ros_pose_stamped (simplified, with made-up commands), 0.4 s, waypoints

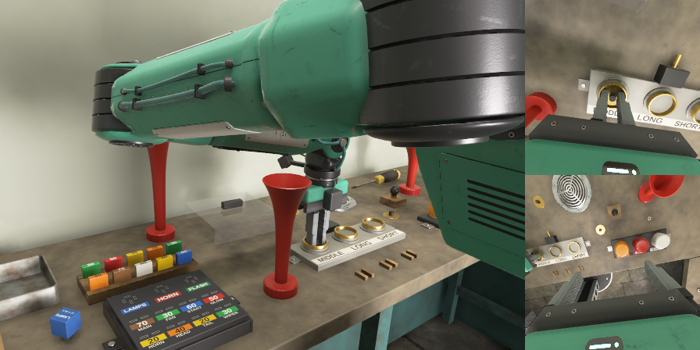R 473 -380 294, 0 0 -100, 0 -100 0, 110. L 469 -31 36, 0 1 -100, 5 -100 -1, 16. Base. Camera -103 508 412, 78 -55 -30, -56 -83 4
right_pose: {position: {x: 0.4731, y: -0.3798, z: 0.2938}, orientation: {x: -1.000, y: 0.000, z: 0.001, w: 0.001}}
right_gripper: {position: 0.1100}
left_pose: {position: {x: 0.4687, y: -0.0306, z: 0.0357}, orientation: {x: -1.000, y: -0.027, z: 0.001, w: 0.004}}
left_gripper: {position: 0.0156}
base: {forward: 0.0000, left: 0.0000, turn_left: 0.000}

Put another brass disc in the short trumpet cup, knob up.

right_pose: {position: {x: 0.4730, y: -0.3798, z: 0.2938}, orientation: {x: -1.000, y: 0.000, z: 0.001, w: 0.000}}
left_pose: {position: {x: 0.4688, y: -0.0309, z: 0.0358}, orientation: {x: -1.000, y: -0.027, z: 0.001, w: 0.003}}
left_gripper: {position: 0.0256}
base: {forward: -0.0001, left: 0.0001, turn_left: 0.000}
